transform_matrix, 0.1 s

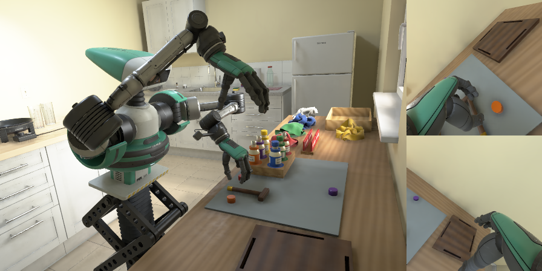R 534 -142 381, -1 0 -100, 100 0 -1, 96, tips 15 -12 123, 21 106 124, 4 106 125, -13 107 122, -28 104 102. L 429 48 89, 1 0 -100, -99 14 -1, 37, tips 15 -21 125, 23 -73 126, 7 -73 125, -10 -40 66, -22 -39 59. Base. Camera 789 -793 509, -48 84 -27, 88 47 -8
right matrix: 0.000 1.000 -0.007 0.534 1.000 0.000 0.002 -0.142 0.002 -0.007 -1.000 0.381; gripper: 0.096; thumb: 0.015 -0.012 0.123; index: 0.021 0.106 0.124; middle: 0.004 0.106 0.125; ring: -0.013 0.107 0.122; little: -0.028 0.104 0.102
left matrix: -0.144 -0.990 0.006 0.429 -0.990 0.144 -0.001 0.048 0.000 -0.007 -1.000 0.089; gripper: 0.037; thumb: 0.015 -0.021 0.125; index: 0.023 -0.073 0.126; middle: 0.007 -0.073 0.125; ring: -0.010 -0.040 0.066; little: -0.022 -0.039 0.059
base: 0.000 0.000 0.000

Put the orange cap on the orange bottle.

right matrix: 0.000 1.000 -0.007 0.534 1.000 0.000 0.003 -0.141 0.003 -0.007 -1.000 0.380
left matrix: -0.163 -0.987 0.003 0.421 -0.987 0.163 -0.004 0.023 0.003 -0.003 -1.000 0.059; thumb: 0.015 -0.020 0.125; little: -0.021 -0.039 0.060
